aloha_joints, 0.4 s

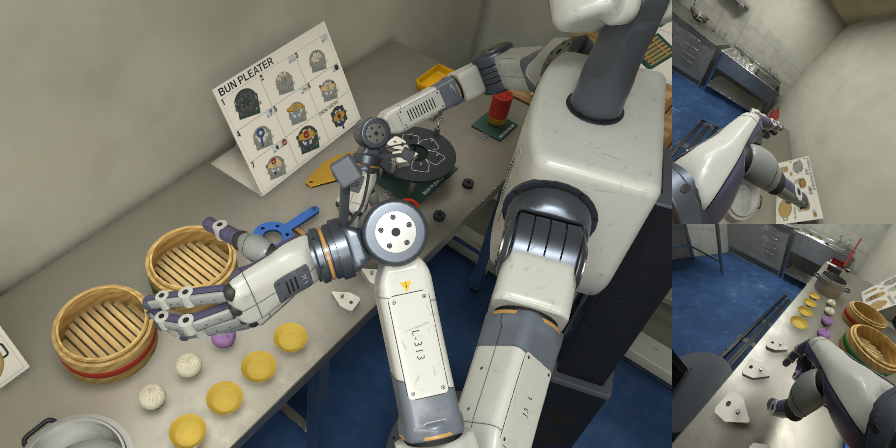R joints 36 49 -68 98 92 -54 -40, 391 -138 105, -30 7 -95, 25 97 0, 37, tips 15 11 124, 15 82 126, 7 44 74, -10 40 66, -21 39 60. L joints -2 74 46 140 36 -96 135, 438 474 667, 97 -3 -22, -3 -100 4, 96, tips 15 12 123, 21 -106 124, 4 -106 125, -13 -107 122, -28 -104 102. Torso joints 888. Base. Camera 158 839 1220, 20 -64 -74, -94 -35 4
[-0.036, 1.295, 0.802, 2.443, 0.626, -1.675, 2.355, 1.00, 0.015, 0.012, 0.123, 0.021, -0.106, 0.124, 0.004, -0.106, 0.125, -0.013, -0.107, 0.122, -0.028, -0.104, 0.102, 0.631, 0.856, -1.178, 1.713, 1.610, -0.935, -0.699, 0.38, 0.015, 0.011, 0.124, 0.015, 0.082, 0.126, 0.007, 0.044, 0.074, -0.010, 0.040, 0.066, -0.021, 0.039, 0.060, 0.888, 0.000, 0.000, 0.000]

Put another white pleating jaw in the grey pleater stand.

[-0.036, 1.293, 0.803, 2.443, 0.626, -1.674, 2.354, 1.00, 0.015, 0.012, 0.123, 0.021, -0.106, 0.124, 0.004, -0.106, 0.125, -0.013, -0.107, 0.122, -0.028, -0.104, 0.102, 0.640, 0.593, -1.228, 1.538, 1.580, -0.974, -0.606, 0.38, 0.015, 0.012, 0.124, 0.015, 0.082, 0.126, 0.007, 0.043, 0.073, -0.010, 0.040, 0.065, -0.021, 0.039, 0.060, 0.888, 0.000, 0.000, 0.000]
